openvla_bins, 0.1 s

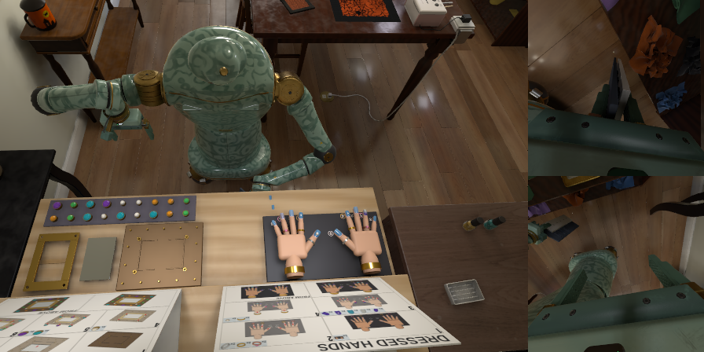R -441 -134 1012, -4 42 91, -100 4 -6, 110. L -54 161 1412, -22 61 76, -64 50 -58, 24. Base. Camera 1682, 5 -47 -88

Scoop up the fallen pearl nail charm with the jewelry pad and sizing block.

128 128 128 128 128 128 255 128 131 128 127 128 131 32 128 128 128
